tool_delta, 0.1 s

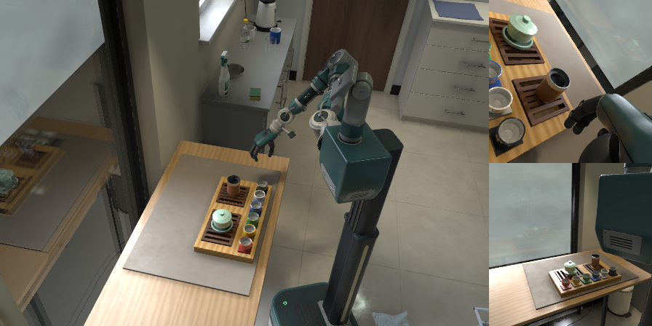R 135 1339 1588, -1 100 1, -93 0 -36, 54, tips 14 12 124, 23 81 125, 6 81 125, -10 40 65, -22 39 59. Base. Camera 1538, 3 66 75, 100 -4 0

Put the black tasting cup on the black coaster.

R484493488499501489500t500499500m500500500r500500500l500500499 B500500500
